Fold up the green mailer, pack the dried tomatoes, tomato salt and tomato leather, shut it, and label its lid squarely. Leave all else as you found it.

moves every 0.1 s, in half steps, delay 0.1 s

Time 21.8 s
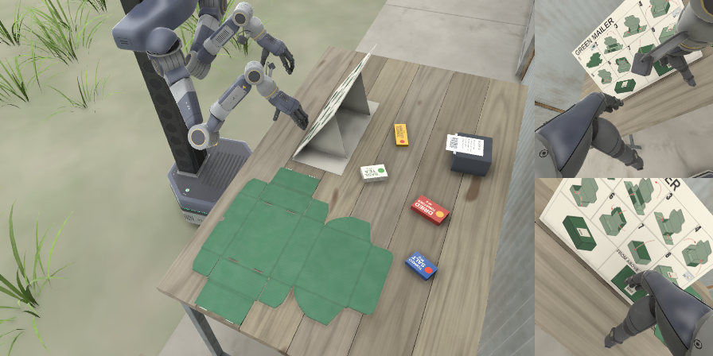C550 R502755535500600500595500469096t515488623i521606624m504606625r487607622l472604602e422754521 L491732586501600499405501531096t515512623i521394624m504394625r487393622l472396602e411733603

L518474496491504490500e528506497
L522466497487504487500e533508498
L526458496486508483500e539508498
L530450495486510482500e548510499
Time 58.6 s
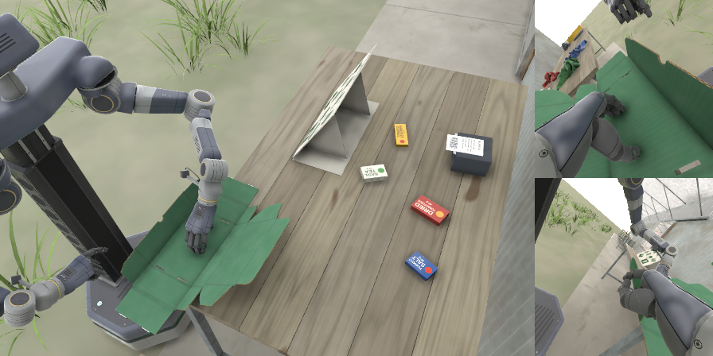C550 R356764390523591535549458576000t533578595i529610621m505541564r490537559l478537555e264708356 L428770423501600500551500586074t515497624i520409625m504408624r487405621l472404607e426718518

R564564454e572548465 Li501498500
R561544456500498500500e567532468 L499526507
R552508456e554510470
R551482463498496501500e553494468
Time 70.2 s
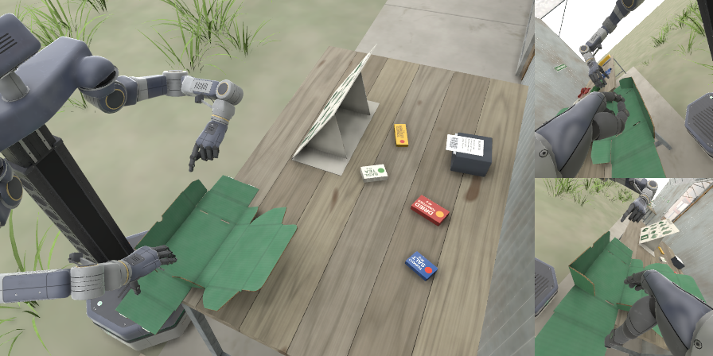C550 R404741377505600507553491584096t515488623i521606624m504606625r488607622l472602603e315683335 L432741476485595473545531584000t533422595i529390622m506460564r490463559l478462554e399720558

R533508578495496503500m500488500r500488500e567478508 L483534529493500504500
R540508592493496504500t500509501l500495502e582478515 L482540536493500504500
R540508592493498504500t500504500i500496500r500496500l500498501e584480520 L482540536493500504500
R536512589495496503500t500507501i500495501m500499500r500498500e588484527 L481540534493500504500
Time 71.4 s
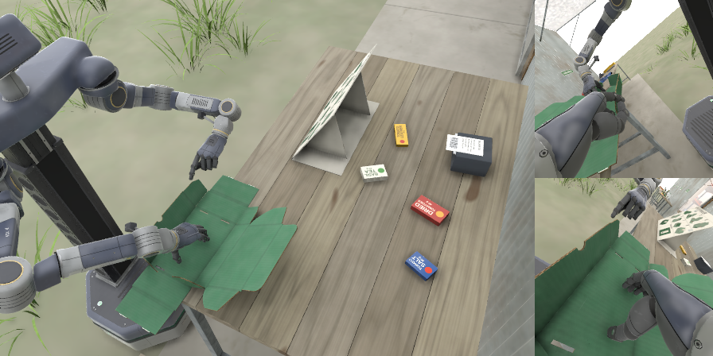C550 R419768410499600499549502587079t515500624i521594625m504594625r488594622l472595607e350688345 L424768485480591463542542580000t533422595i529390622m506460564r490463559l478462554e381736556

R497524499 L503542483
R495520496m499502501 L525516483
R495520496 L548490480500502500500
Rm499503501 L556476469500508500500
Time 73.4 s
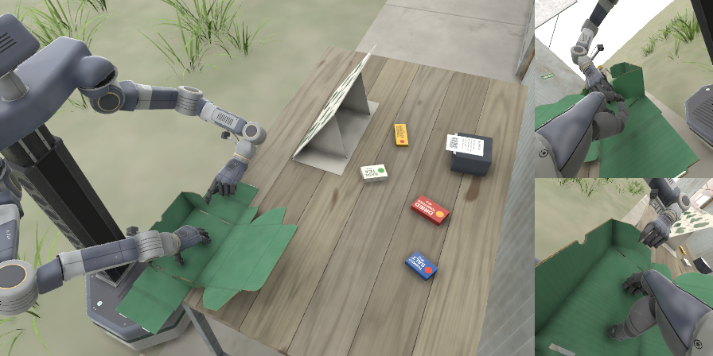C550 R419769410501600500550499587077t515501625i521593625m504592625r488594622l472595607e349690345 L445768464479593468551538577000t533422595i529389621m506460564r490463559l478462554e409728542

Rm498511502 L557506554493468504500e484502517
L568508533496470502500
Rt500499500 L580510507498474501500i500500501
L583514482500482500500
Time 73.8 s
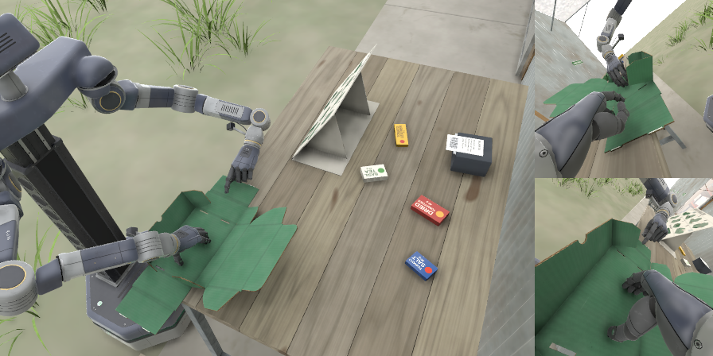C550 R419769410502600501550499587077t515500624i521593625m504592625r488594622l472595607e349691345 L462770473486590459529543586000t533422595i529389621m506460564r490463559l478462554e410727541

Rm497512501 L581518465502488499500
L572520452
L559522443
Rm497513501 L528520441
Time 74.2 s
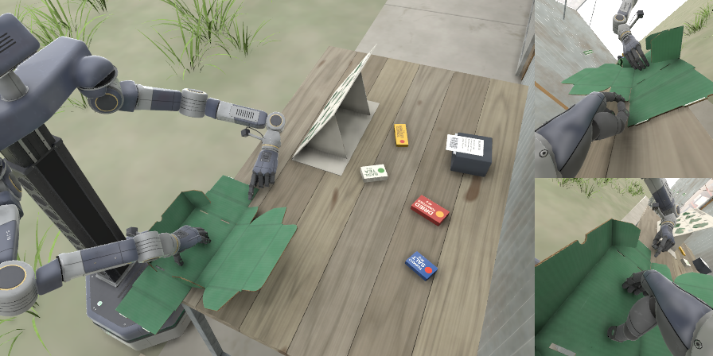C550 R419770410501600501549499587077t515500624i521593625m504592625r488594622l472595607e349691345 L477775464488591459524542587000t533422595i529390622m506460564r490463559l478462554e422722524

L495512446e505502479
Rm497513501 L468498476500496500500e475520540
Rm497513501 L450480503500494500500i500501500e453530575
Rt500498501m497514501 L445468506500492500500i500500499
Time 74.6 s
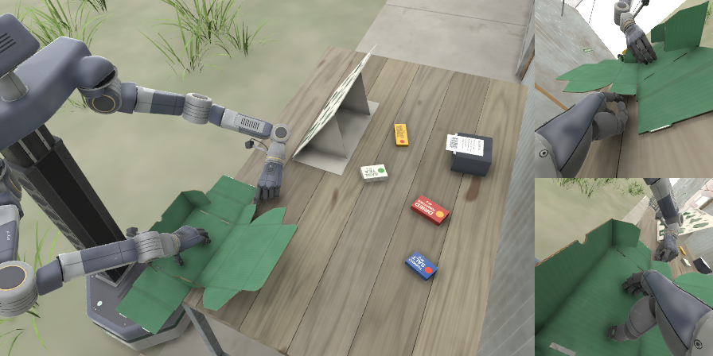C550 R419770410501600501549499587077t515501624i521593625m504592625r488594622l472595607e349691345 L474775458489591459523542588000t533422595i529390622m506460564r490463559l478462554e418725529

L447462493500490500500
L448464477499488498500i500498499
L449472465498488501500i500497499
Rt500501500i500498500m500502500 L450484458498482501500e461522524
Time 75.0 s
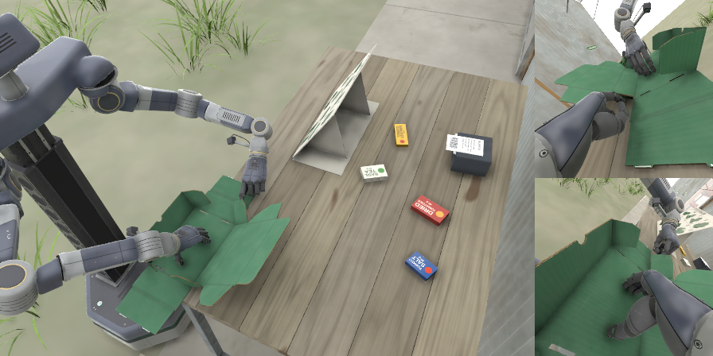C550 R419769410501600500550499587079t515500625i521593625m503596625r488594622l472595607e349691345 L461767454493591458514542590000t533422595i528391622m506460564r490463559l478462554e408731540

Rt500509501i499494501m501496500 L452496455500476500500i501497499
Rt500519500i499490501m501492500 L457504455500470500500
Rt500522500i499490501 L464512456500468500500
Rt500520500 L473520455500466500500
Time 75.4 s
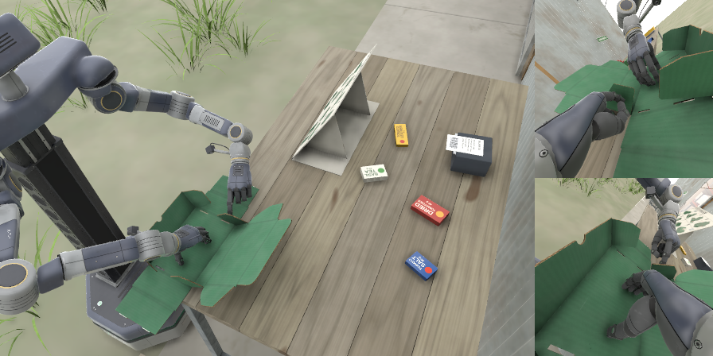C550 R419769411501600500550500587075t515502625i521591626m504594625r488594622l472595607e350690345 L453767446501591458497542591000t533422595i529390621m506460564r490463559l478462554e398737543

Rt501515500i500493500 L479522463500470500500e474516502
Rt501508500i500496500m500498500 L479504504504494500500e488496517
Rt501503499i500498500m500499500 L482484549509520500500e501478529
Rt500499499i500500501m500500501 L489474566509532500500e513466529
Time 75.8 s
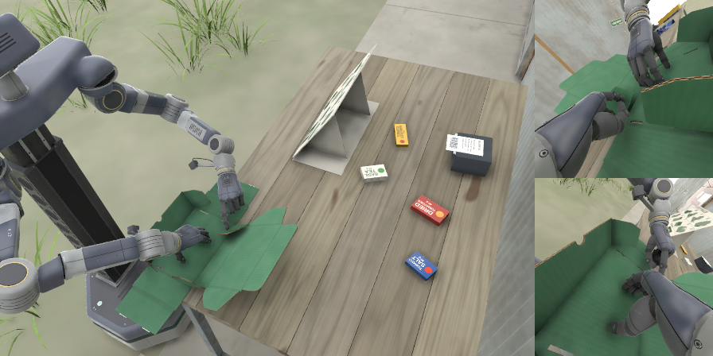C550 R419769411500600499550501587066t515509625i521590626m504591625r488594622l472595607e350690346 L448769443506592461487540591000t533422595i529388621m506460564r490463559l478462554e394737547

Rt500497500i500501500 L494470564512534501500i500501500
Rt500495500m500501500 L500468556515532499500
Ri500502499m500501500 L505464549515532499500
Rt500494500 L511456535517532498500i500501501
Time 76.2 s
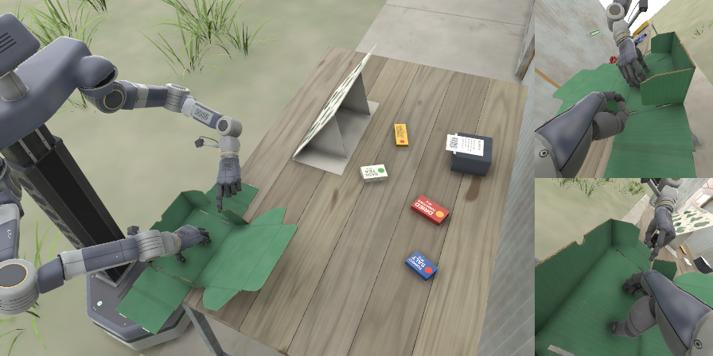C550 R419769411500600500550500587067t515509625i521589626m504591625r488594622l472595607e350690345 L447763457498595469509531595000t533422595i529390621m506460564r490463559l478462554e400728551

Rt500494500i500503500 L516446519517530498500
Rt500493500m500502501 L521432498519528497500e574426478
L524422481518528495500e578418465
L525418474517530494500e574420451
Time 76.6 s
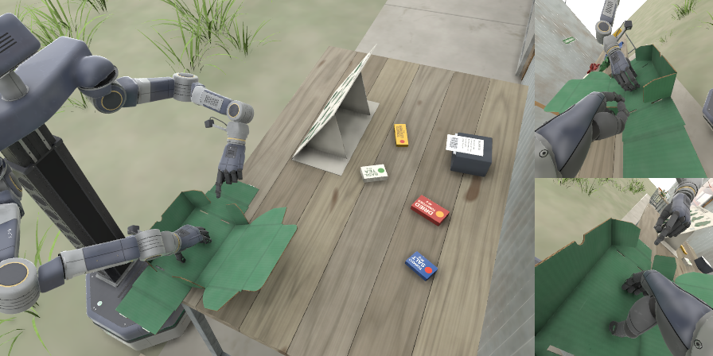C550 R419769411500600500550500587067t515509625i521589625m504591625r488594622l472595607e350690345 L452747460495599484534517592000t533422595i529390622m506460564r490463559l478462554e416712546

L523424475515528495500e561426449
L514452484510516497500e535454467
L504484494
hold
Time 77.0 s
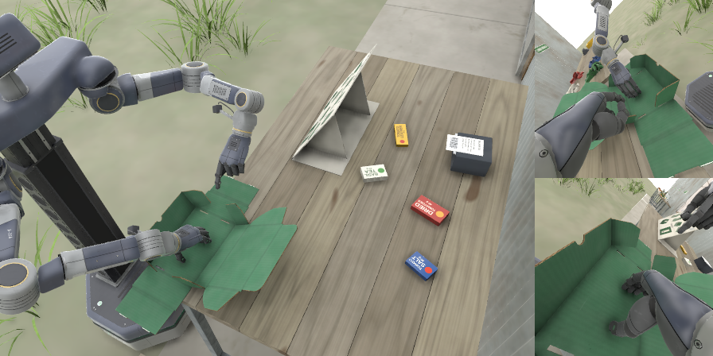C550 R419769411500600500550500587067t516509625i521590626m504591625r488594622l472595607e350690345 L455736457496600492546509588000t533422595i529390622m506460564r490463559l478462554e424702539

Rt499492500
Ri500503500
hold
L499502498
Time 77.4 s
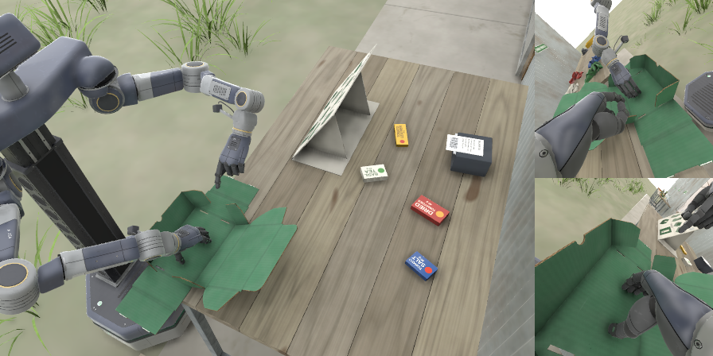C550 R419769411500600500550500587072t515504625i521590626m504592625r488594622l472595607e350690345 L455737457496600492546509588000t533422595i529390622m506460564r490463559l478462554e424702539

L501504497
L501502497
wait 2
Lt500502502i499500500
Lt498516516i497501501m500502512r500502504l500501501
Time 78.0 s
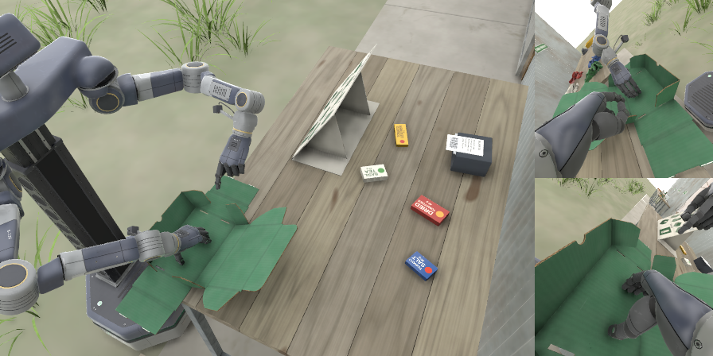C550 R419769410500600500550500587074t515503625i521590626m504592625r488594622l472595607e350690345 L455737457496600492546509588000t533422595i529390622m506460564r490463559l478462554e424702539

Lt494543529i495502501m499490540r500504524l502505514
Lt487568528i494503502m499459557r497474556l499494540
Lt486571513i495503502m498436545r497439557l495460552
Lt488551500m499445520r497429533l492431532
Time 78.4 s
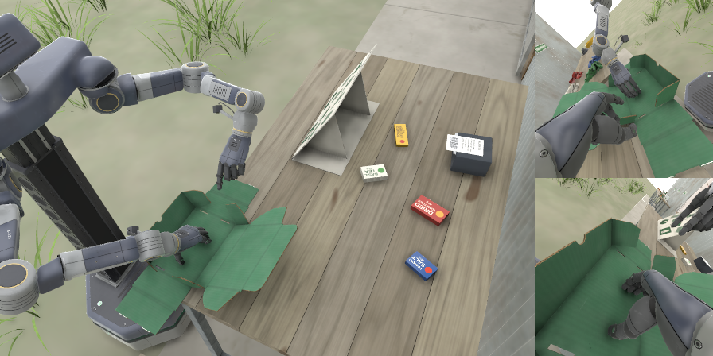C550 R419769410500600500550500587074t515503625i521590626m504592625r488594622l472595607e350690345 L455737457496600492546509588078t520496627i522393624m504413626r487425622l476442606e424702539

Lt493526495m500472503l496445508
Lm500489499r500481498l498470493
Ll500491495
Ll499493496
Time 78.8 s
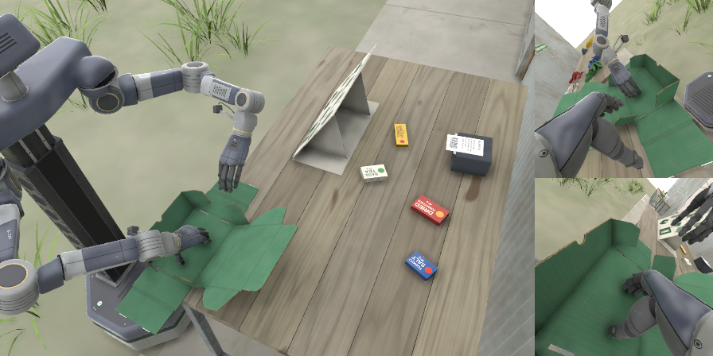C550 R419769410500600500550500587074t515503625i521590626m504592625r488594622l472595607e350690345 L455737457496600492546509588096t515512623i521395625m504394625r487393622l473400605e424702539

hold
hold
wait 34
L500502496503502501500
L506508472510506511500
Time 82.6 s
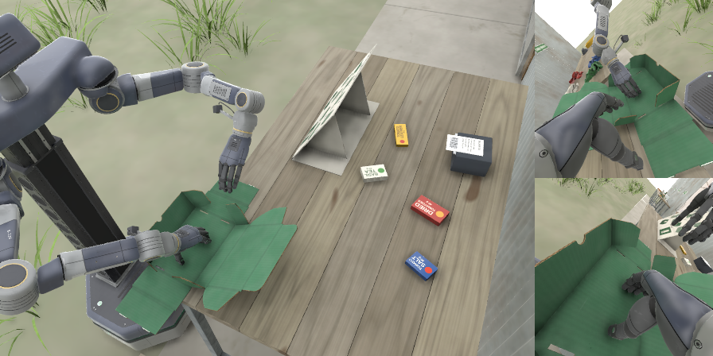C550 R419769410500600500550500587074t515503625i521590626m504592625r488594622l472595607e350690345 L455737456494600494547508588096t515512623i521395625m504394625r487393622l472398603e424702538

L511516447517512520500
L511520434520516526500
L511522434520516526500
L508524442518514522500
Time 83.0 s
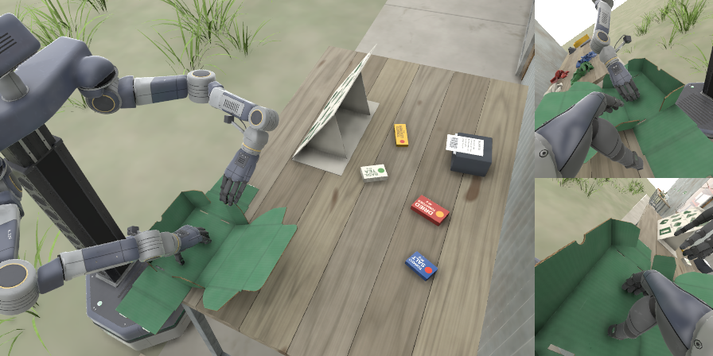C550 R419769410500600500550500587074t515503625i521590626m504592625r488594622l472595607e350690345 L457741444478597508555506584096t515512623i521395625m504394625r487393622l472398603e433699514

L506530450517512520500
L497540468512508514500
L486550489505504506500
L481558507e497526508
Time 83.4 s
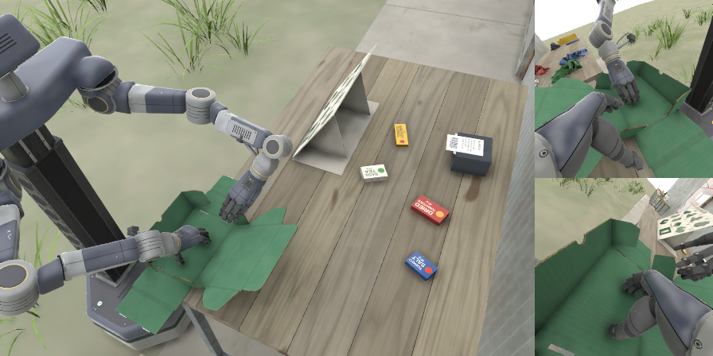C550 R419769410500600500550500587074t515503625i521591626m505592625r488594622l472595607e350690345 L456750437468593518560505580096t515512623i521395625m504394625r487393622l472397603e433700496

L480560514
L486544512
L493518504
hold
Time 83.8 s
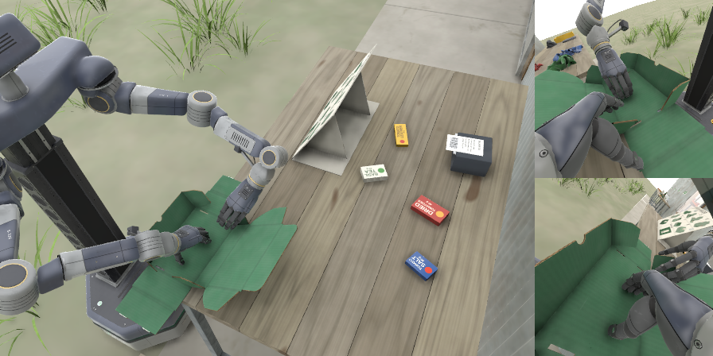C550 R419769410500600500550500587074t515503625i521590626m504592625r488594622l472595607e350690345 L453759439468593518560505580096t515512623i521395625m504394625r487393622l472397603e432705500

hold
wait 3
L500498500
hold
hold
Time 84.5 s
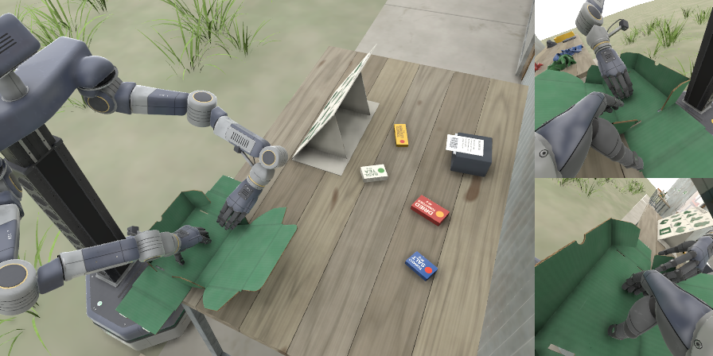C550 R419769410500600500550500587074t515503625i521590626m504592625r488594622l472595607e350690345 L453758439468593518560505580096t515512623i521395625m504394625r487393622l472397603e432705500

hold
Lt502488502i500496499
Lt503480503i501502501
Lt503476503i502511503
Lt502478501i504511503
Lt502479500i504511503
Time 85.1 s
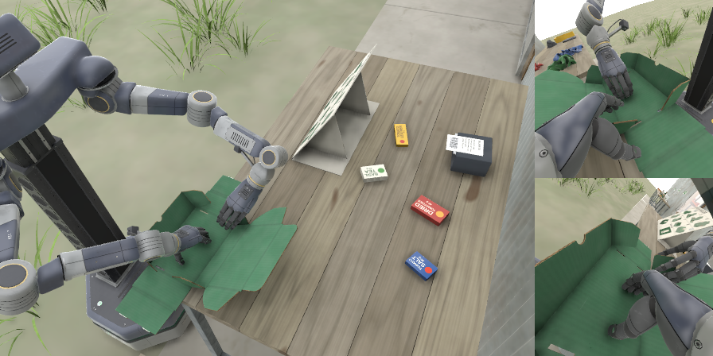C550 R419769410500600500550500587074t515503625i521590626m504592625r488594622l472595607e350690345 L453758439468593518560505580078t518491626i523401626m504394625r487393622l472397603e432705500

Lt502481499i503512502
Lt502484499i501512501
Lt502484498i500511501
Lt502488498i499511500
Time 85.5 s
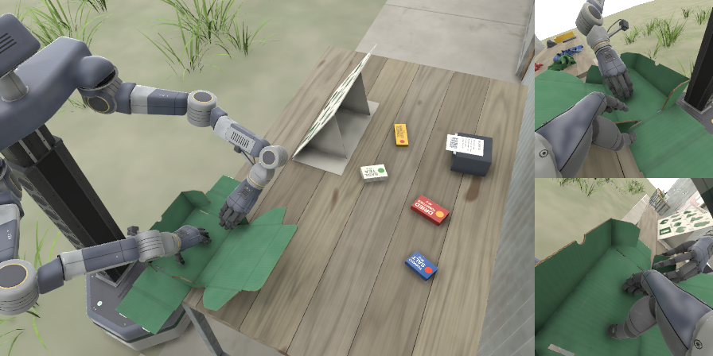C550 R419769410500600500550500587074t515503625i521590626m504592625r488594622l472595607e350690345 L453758439468593518560505580048t520468625i526416629m504394625r487393622l472397603e432705500

Li499511499
Lt501496499i498511499
Li498511498
Li498511498
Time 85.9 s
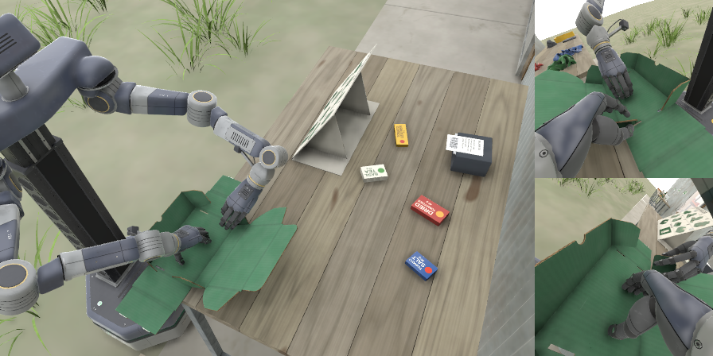C550 R419769410500600500550500587074t515503625i521590626m504592625r488594622l472595607e350690345 L453758439468593518560505580032t522458624i524430628m504394625r487393622l472397603e432705500

Li499511497
Li499511497
Li499510497
Lt499497498i498510496
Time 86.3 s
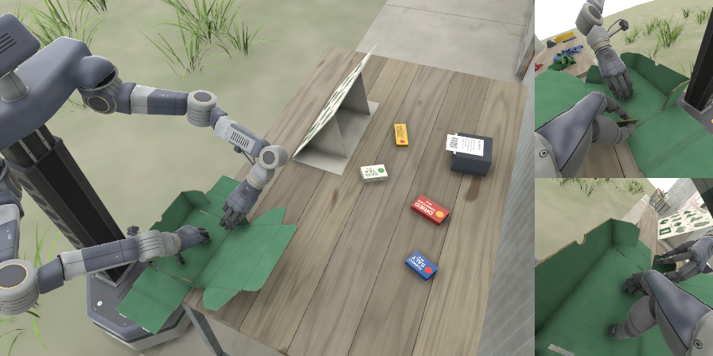C550 R419769410500600500550500587074t515503625i521590626m504592625r488594622l472595607e350690345 L453758439468593518560505580025t522458624i523442625m504394625r487393622l472397603e432705500

Lt498498499i498510496
Lt500489496i498510496
Lt502478491i499510496
hold
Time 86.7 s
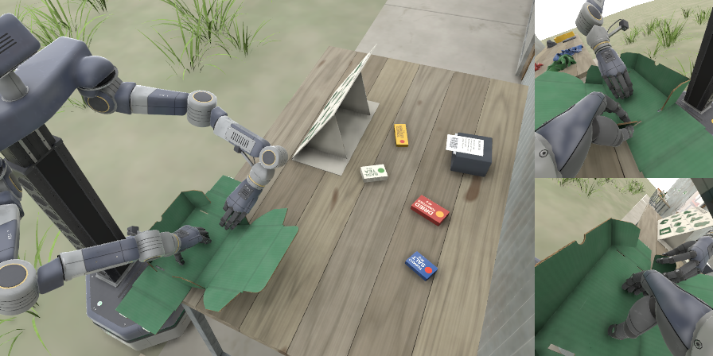C550 R419769410500600500550500587074t515503625i521590626m504592625r488594622l472595607e350690345 L453758439468593518560505580024t521458623i522445624m504394625r487393622l472397603e432705500

Lt501481491i499511495
Lt501484492i498514494
hold
hold
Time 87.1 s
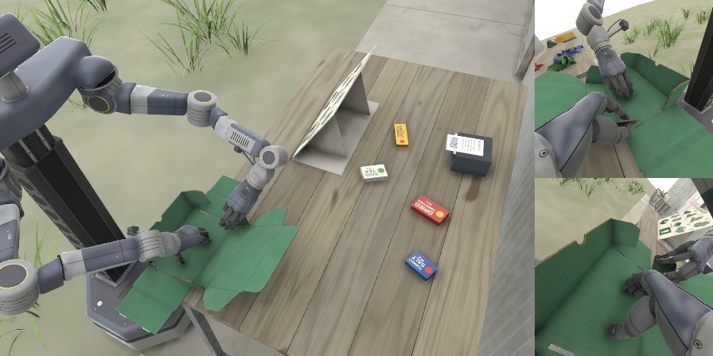C550 R419769410500600500550500587074t515503625i521590626m504592625r488594622l472595607e350690345 L453758439468593518559505580023t521456623i522443625m504394625r487393622l472397603e432705500

hold
hold
hold
R500500500500500500500
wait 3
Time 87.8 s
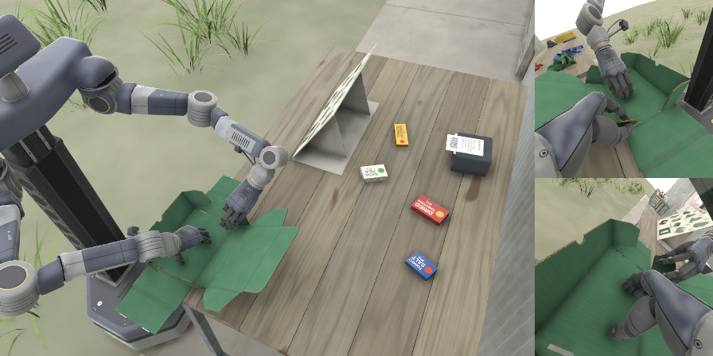C550 R420769410501600501550499587077t515501625i521592626m505593625r488594622l472595607e349691345 L453758439468593518560505580023t521456623i521443625m504394625r487393622l472397603e432705500

hold
R498498501500500500500
hold
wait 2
L487502505502500486500
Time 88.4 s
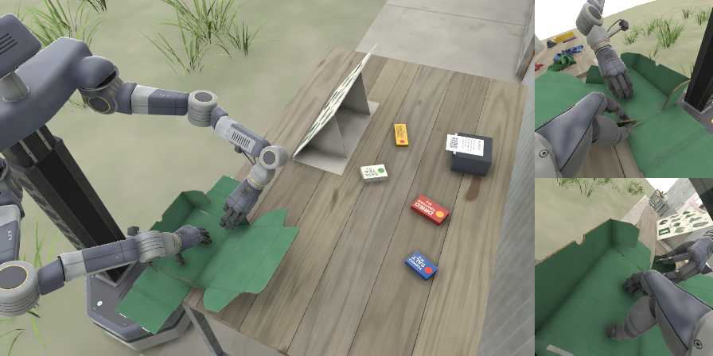C550 R420769410501600501550499587077t515501625i521592626m504593625r488594622l472595607e349690345 L453758439468593518560505580023t521456623i521443625m504394625r487393622l472397603e433705500

Rt500498500i500502500m500502500r500501500l500501500 L474506506501498470500
Rt500495500i500505500m500505500r500504500l500503499 L470508506501496466500
Rt500493500i500507500m500507500r500506500l500505498 L471508504501496466500
Rr500506500 L471510504501494466500
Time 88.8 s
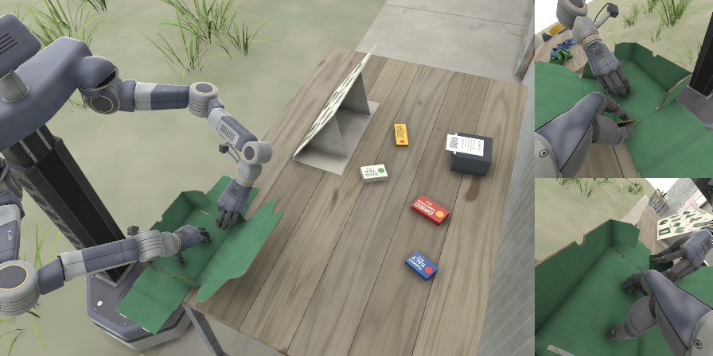C550 R420769411501600501550499587087t515496625i521598626m504598626r488598622l472598606e349690345 L448760440490598519557490581023t521456623i521443624m504394625r487393622l472397603e432705515

Rr500503500 L472512503499494467500e491494549
L472516503499494467500e492490542
L474516502501494466500
R498500501 L478514500506494468500
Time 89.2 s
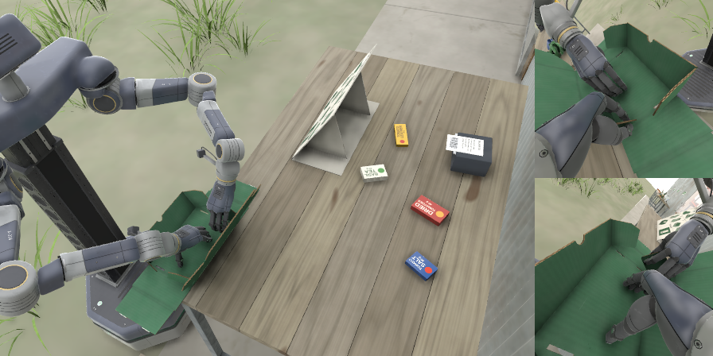C550 R420769411501600501550499587092t515493625i521600626m504600626r488601622l472599605e349690345 L444763440515597518549477584023t521457623i521443624m504394625r487393622l472397603e430703525

L483514497512494471500
L487512496519496475500
R497494499498500501500 L491508496522496477500
R495470498495500503500 L496506500515498486500
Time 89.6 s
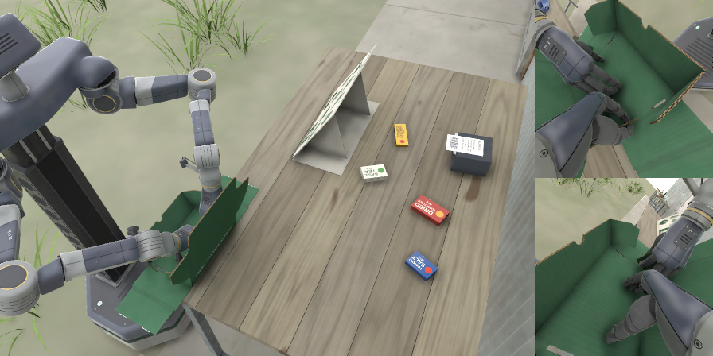C550 R419769410500600500550500587092t515494625i521600626m504600626r488600622l472599605e350690345 L442764439533590529539459582023t521457623i521443624m505395625r487393622l472397603e432698520

R495440498 Li499509497
R496418502e491454496 Lm499496500
R495410498e487448496 Lm499495500
R482416487505500497500e463460485 Li500511496
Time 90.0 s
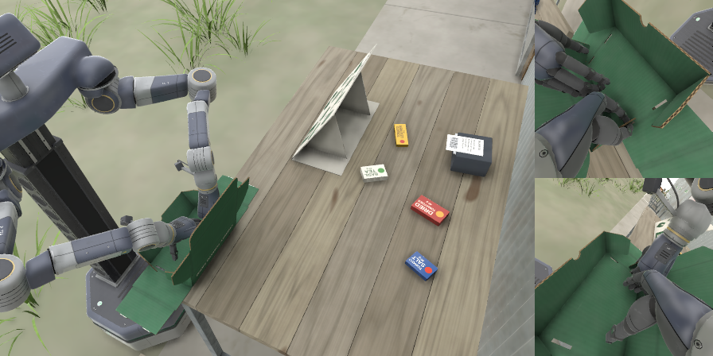C550 R418750409500600499550501587092t515494625i521600626m504600626r488601622l472599605e347679344 L441764439535589530539458582023t521457623i520442625m505396624r487393622l472397603e432698520

R467430474511502495500
R446458456515506490500 Li500508497
R431484443519508488500e374538459
R424494438522508486500e365552472
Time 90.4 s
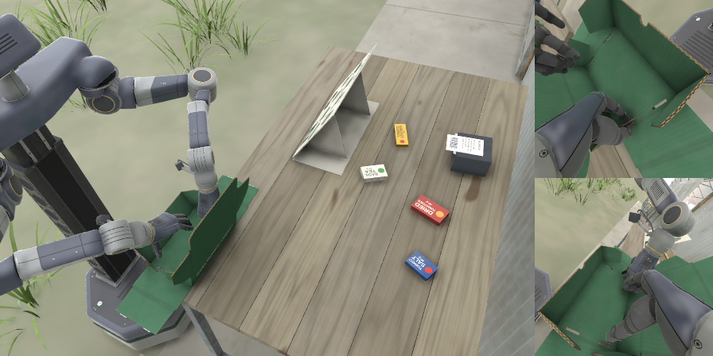C550 R408742401507599509553489584092t515494625i521600626m504600626r488601622l472599605e326681336 L442764439535589530539458582023t521456623i521442625m505396624r487393622l472397603e432698520

R424496440522508486500e359562489 Le503500492
R424496442520508487500e361568506
R425496442520508487500e368566522
R425504442520506487500e380566537
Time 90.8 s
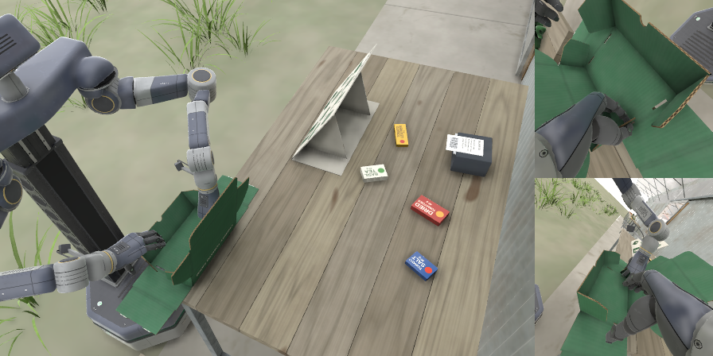C550 R392741388519595524555469577092t515494625i521600626m504600626r488601622l472599605e295695337 L441764439535589530538457582022t521456623i521442624m505396624r487393622l472397603e432698520

R425516442520506487500e397566548
R429532444519504488500e415564553
R432544445517502489500e435560553
R435554448517502489500e451552550
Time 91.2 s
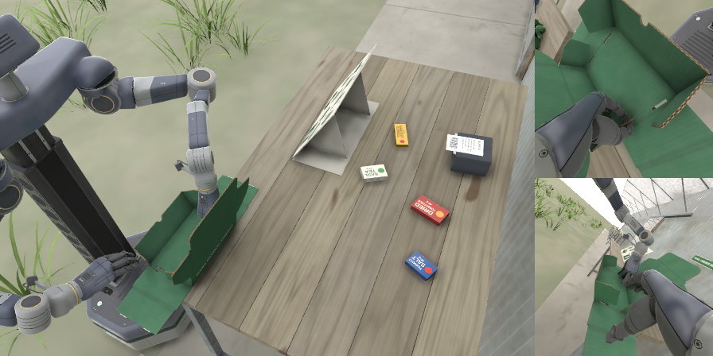C550 R374748374532587538553450569092t515494625i521600626m504600626r488601622l472599605e274709349 L441764439535589530538457582022t521456623i521442625m505396624r487393622l472397603e432698520

R438560449515502490500e466546544
R438560449515502490500e479542538
R437560451516502492500e489536530
R437560451515500490500e497532521
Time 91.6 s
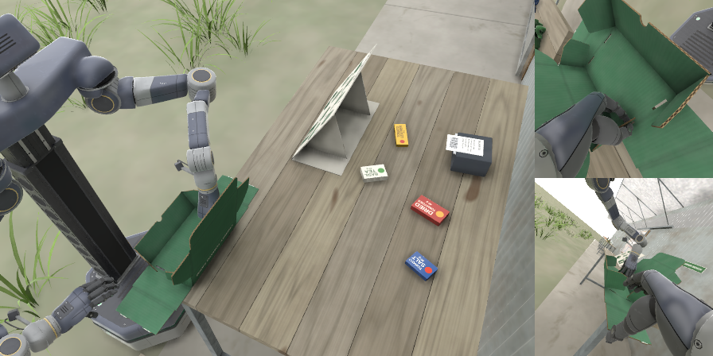C550 R363759365539579547550439561092t515494625i521600626m504600626r488601622l472599605e268719359 L441764439535589530538457582022t521456623i521442624m505396624r487393622l472397603e432698520

R443556455513500491500e506528512
R466534473e507514505
R489512492503500501500e504502500
hold
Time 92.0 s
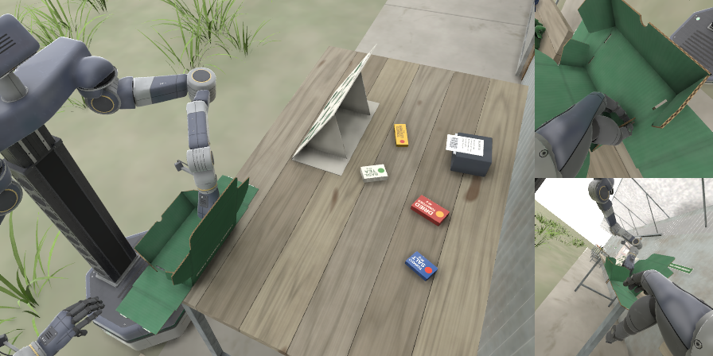C550 R355767358544574552547432557092t515494625i521600626m504600626r488601622l472599605e269723361 L441764439535589530538457582022t521456623i521442624m505396624r487393622l472397603e432698520

hold
hold
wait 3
R502498504
hold
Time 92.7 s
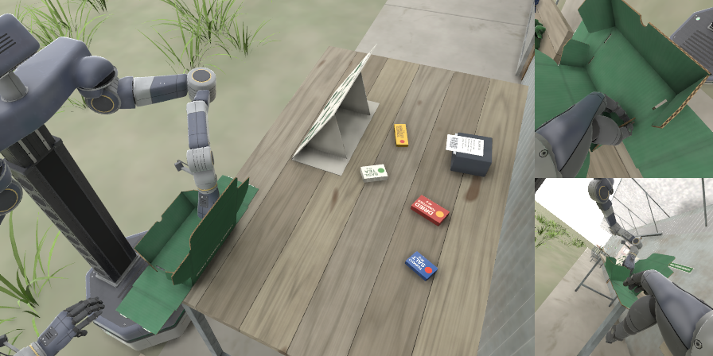C550 R355767358543574552547433557092t515494625i521600626m504600626r488601622l472599605e269723361 L441764439535589530538457582022t521456623i521442624m505396624r487393622l472397603e432698520

R501500502
hold
Re503512505
Re506534521
Re512550532
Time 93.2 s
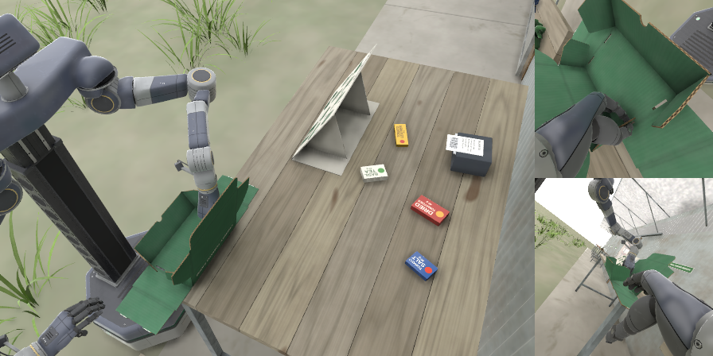C550 R355767358543574552547433557092t515494625i521600626m504600626r488601622l472599605e270726363 L441764439535589530538457582022t521456623i521442624m505396624r487393622l472397603e432698520

Re518552536
Re524552533
R501498502e528548533
Re532546531
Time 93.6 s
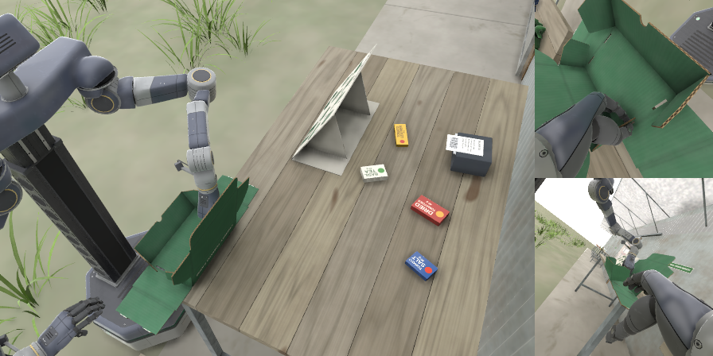C550 R355767358543574552547433557092t515494625i521600626m504600626r488601622l472599605e274738370 L441764439535589530538457582022t521456623i521442624m505396624r487393622l472397603e432698520

Re533542530
Re537540528
Re538536526
R501506502t500495499i500505499m500505500r500505500l499505497e539532523
